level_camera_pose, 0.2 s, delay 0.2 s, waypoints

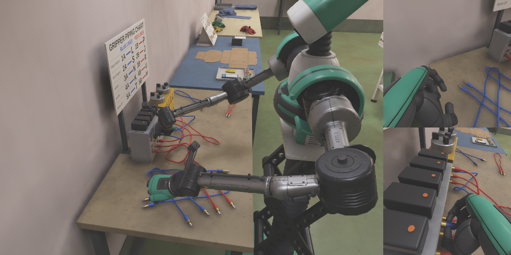R -162 715 1085, -45 89 11, 33 5 94, 1, tips 14 35 106, 18 56 108, 7 45 63, -10 43 55, -22 42 51. L -79 637 655, 9 87 49, 98 1 -21, 13, tips 18 -27 106, 17 -67 108, 6 -43 74, -10 -40 66, -22 -39 59. Base. Camera 818, 0 53 85, 100 0 0
R460679521455589511533505594001t500500500i500500500m500500500r500500500l500500500 L480659414509587549598501479013t500500500i500500500m500500500r500500500l500500500 B500500500

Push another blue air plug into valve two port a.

R461678521454588510531505595000t506522486i505480486 L480659414510587549598501479013m500500499 B500501500
